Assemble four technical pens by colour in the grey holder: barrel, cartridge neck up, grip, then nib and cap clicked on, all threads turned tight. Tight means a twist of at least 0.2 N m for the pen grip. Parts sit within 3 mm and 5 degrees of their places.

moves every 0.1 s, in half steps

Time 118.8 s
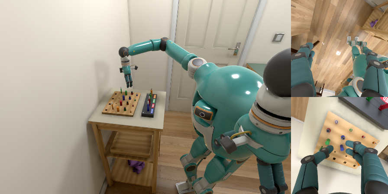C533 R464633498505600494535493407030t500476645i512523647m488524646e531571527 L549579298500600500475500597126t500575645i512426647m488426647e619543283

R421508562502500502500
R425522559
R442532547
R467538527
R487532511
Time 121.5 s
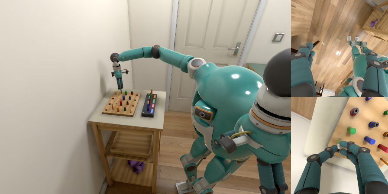C533 R447647511504600495535494407003t500487646i512509646m488507647e519581519 L549579298500600500475500597126t500575645i512426647m488426647e619543283

R500482500t500503499i500498499m500500499
R502470500i500498500
R506460496
R523444487
R543434476i500497499
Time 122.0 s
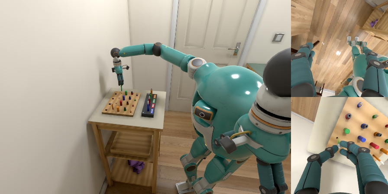C533 R450636509504600495535494407002t500489645i512509647m488507646e521577520 L549579298500600500475500597126t500575645i512426647m488426647e619543283

R566438465
R584452456
R592462450
R592466448
R592468450
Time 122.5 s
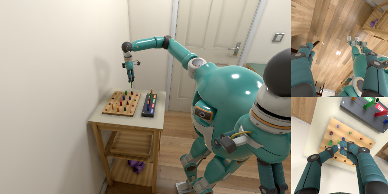C533 R473625497503600496535495407002t500489645i512508647m488507646e538568530 L549579298500600500475500597126t500575645i512426647m488426647e619543283

R592466450
R592466450
R592468448
R590474450
R582482454
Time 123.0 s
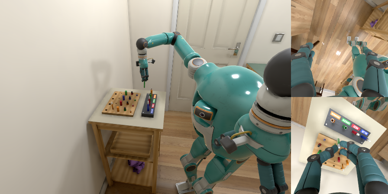C533 R498617484503600496535495407002t500489645i512508647m488507646e552562534 L549579298500600500475500597126t500575645i512426647m488426647e619543283

R557502469
R531520483
R510520494
R502510498498500498500
hold
